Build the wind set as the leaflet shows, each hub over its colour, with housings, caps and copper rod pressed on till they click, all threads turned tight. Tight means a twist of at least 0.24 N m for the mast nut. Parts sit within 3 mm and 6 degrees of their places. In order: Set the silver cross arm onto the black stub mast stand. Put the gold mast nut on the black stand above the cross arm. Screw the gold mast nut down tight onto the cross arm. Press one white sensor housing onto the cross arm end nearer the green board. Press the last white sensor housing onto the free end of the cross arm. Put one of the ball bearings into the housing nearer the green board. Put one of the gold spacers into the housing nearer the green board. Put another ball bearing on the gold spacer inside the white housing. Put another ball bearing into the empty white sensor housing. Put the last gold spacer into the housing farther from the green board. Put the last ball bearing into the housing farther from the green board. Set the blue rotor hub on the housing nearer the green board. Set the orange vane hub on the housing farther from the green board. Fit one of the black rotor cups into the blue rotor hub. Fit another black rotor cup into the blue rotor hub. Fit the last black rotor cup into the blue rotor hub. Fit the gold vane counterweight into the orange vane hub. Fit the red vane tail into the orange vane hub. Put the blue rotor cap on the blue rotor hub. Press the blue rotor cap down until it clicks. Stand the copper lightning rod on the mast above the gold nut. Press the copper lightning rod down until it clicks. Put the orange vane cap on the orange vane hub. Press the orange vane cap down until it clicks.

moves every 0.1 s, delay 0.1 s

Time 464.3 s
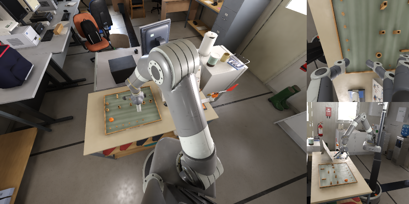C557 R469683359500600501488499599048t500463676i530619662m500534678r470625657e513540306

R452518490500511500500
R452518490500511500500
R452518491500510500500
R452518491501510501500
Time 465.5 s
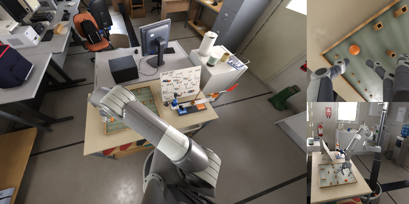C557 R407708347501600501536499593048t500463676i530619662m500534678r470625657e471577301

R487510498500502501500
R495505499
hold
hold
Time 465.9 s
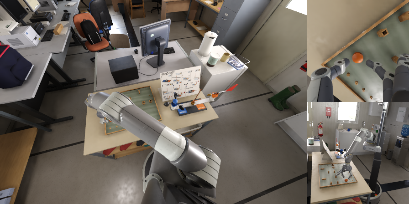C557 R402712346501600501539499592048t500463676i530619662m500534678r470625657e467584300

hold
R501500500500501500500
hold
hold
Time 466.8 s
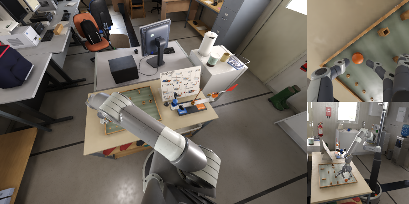C557 R402715346501600501540499592048t500463676i530619662m500534678r470625657e466585301

R501514501
R500510500
hold
hold
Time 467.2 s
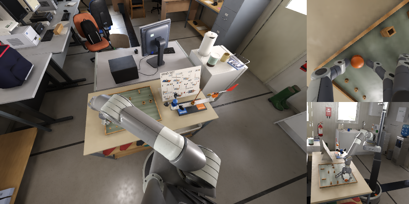C557 R402720346501600501540499592048t500463676i530619662m500534678r470625657e466590301

R501500500
hold
Rt500504500m500495500
Rt500505500m500494500
hold
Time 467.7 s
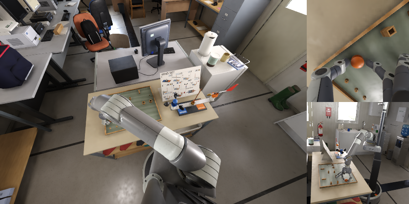C557 R402720346500600501540499592044t500465676i530619662m500532678r470625657e466590302

Rt500505500m500494500
Rt500505500m500494500
Rt500501500m500498499
Rt500505498i500504496m500491497r500498502
Rt500510497i500501499m500484494r500493506
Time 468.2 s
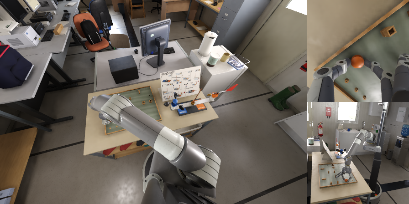C557 R402720346500600501540499592037t500468676i530619662m500528679r470625657e466590302

Rt500514496i500497503m500479493
Ri500495504r500492506
Rt500514496i500494504r500492506
Ri500494504r500492506
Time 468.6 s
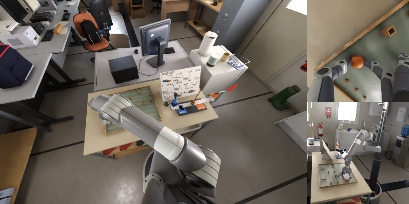C557 R402720346500600501540499592034t500469676i530614666m500526678r470616664e466590302

Ri500495503r500492505
R500499500i500494504r500492505
R500494500i500493504r500492505
R501486500r500492505
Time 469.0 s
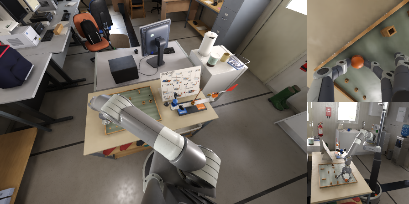C557 R402720346501600501540499592034t500469676i530607671m500526678r470607670e466590301

R507474501500499500500r500492504
R515465503i500496502
R530467506
R543474508i500496502r500496502
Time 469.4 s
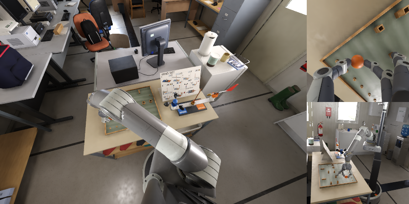C557 R407708347500600501539499592034t500469676i530601674m500526678r470598675e469580301

R549479509500499500500
R550481510
R551482510i500498501r500499500
R551482510499499499500
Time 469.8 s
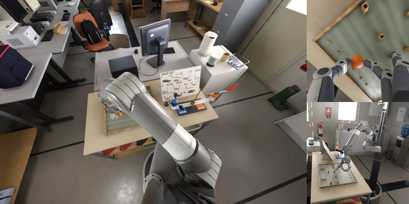C557 R428699352499600502538499592034t500469676i530598675m500526678r470595677e480563303

R551482510
R551481509500499499500
R551481509
R551482510
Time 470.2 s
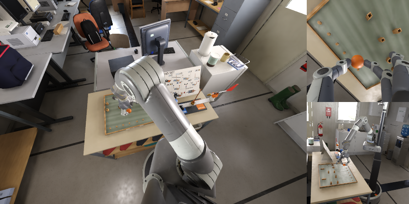C557 R451691356500600501537499593034t500469676i530597676m500526678r470594676e493550304

R551483511
R550482510499499499500
R550482509
R551482509
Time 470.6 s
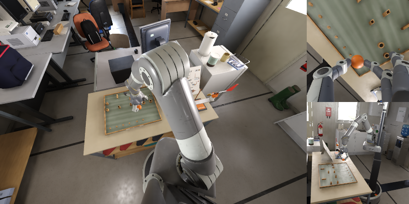C557 R473683360500600501536499593034t500469676i530597676m500526678r470594676e507541304

R551482510500499500500
R551482510
R551482509
R550482510500499499500
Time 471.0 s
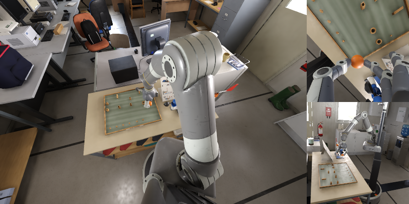C557 R496675365499600501535499594034t500469676i530597676m500526678r470594676e521534302

R550482510
R550482510
R551483510499499499500
R551483509
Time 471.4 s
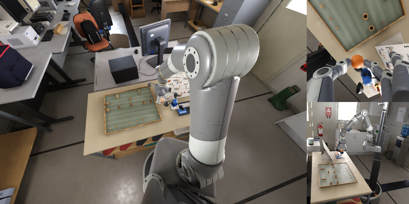C557 R518667369500600502534499594034t500469676i530597676m500526678r470594676e532530299

R551483510
R551483510
R551483510500499500500
R551483510
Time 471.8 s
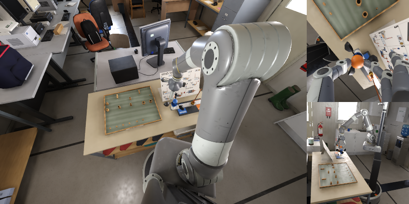C557 R541660373500600501533499594034t500469676i530597676m500526678r470594676e540527297

R551483510
R550483510500499499500
R551483510
R551483509
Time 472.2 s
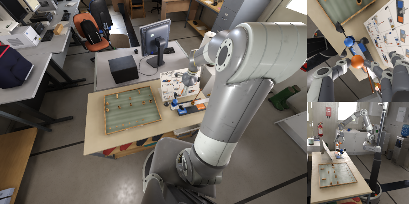C557 R563652378500600501531499595034t500469676i530597676m500526678r470595676e547527297

R551484509500499500500
R551487510
R552493511
R553498511
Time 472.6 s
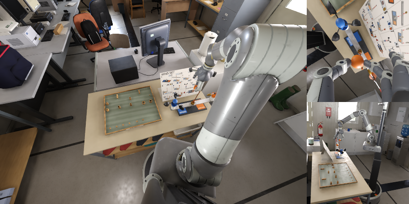C557 R586645382500600501530499595034t500469676i530597676m500526678r470595676e554529300

R554502510500499499500
R553505510e519516520
R550514509e521519522
R547524509501499500500e524522522
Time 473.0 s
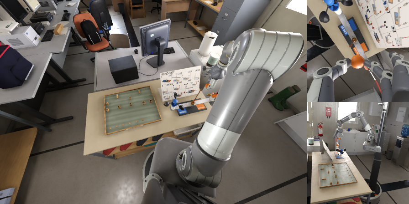C557 R610647387500600500529499596034t500469676i530597676m500526678r470595676e563535308

R546528509
R546528509
R545528508501499499500
R544529508
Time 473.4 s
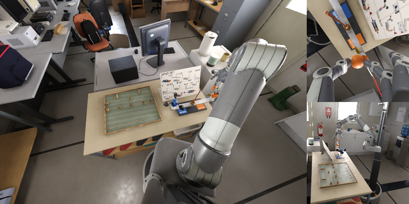C557 R630659391500600500528500596034t500469676i530597676m500526678r470595676e575547318

R541528508
R534526507
R523520505
R512513503
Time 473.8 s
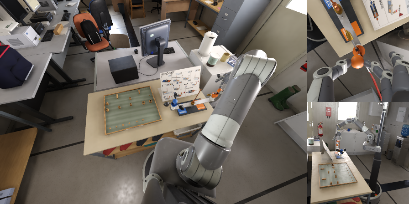C557 R647671394500600501527500596034t500469676i530597676m500526678r470595676e587561324

R504505501
hold
R499500500
hold
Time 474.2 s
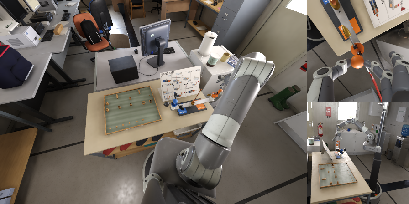C557 R649673394500600501527499596034t500469676i530597676m500526678r470595676e589564325

hold
hold
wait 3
R494500501
R489500503499499500500
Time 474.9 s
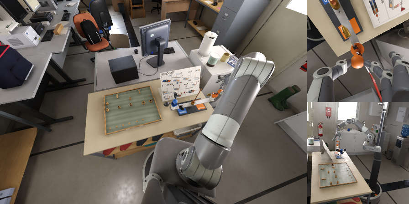C557 R649673394500600501527499596034t500469676i530597676m500526678r470595676e589564325

R487502504
R489504503499500501500
R494503501
hold
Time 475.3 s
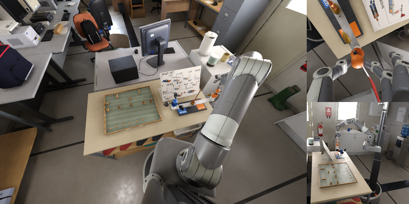C557 R644674396500600500527500596034t500469676i530597676m500526678r470595676e587564326

hold
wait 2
R500501500
R500503500
R500504500
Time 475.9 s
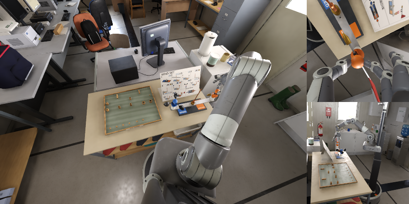C557 R644675396499600500527500596034t500469676i530597676m500526678r470595676e587564327

R500505500
R500505499
R500504499
hold
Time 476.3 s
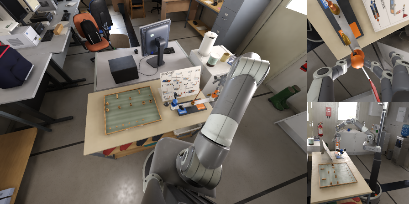C557 R644677396499600500527500596034t500469676i530597676m500526678r470595676e587565327

hold
Rt500513496i500499500m500483495
Rt500506498m500492498
Rt500499500i500501500m500501500
Rt500498500i500501500m500501500
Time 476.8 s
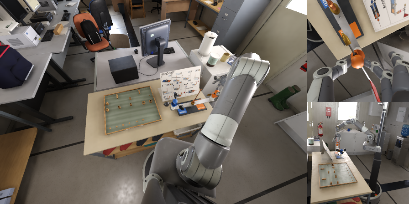C557 R644677396499600500527500596034t500469675i530596676m500527678r470595676e587565327

Rt500497500m500502500
Rt500496500m500503500
hold
Rt500499500i500506497m500503500r500507497
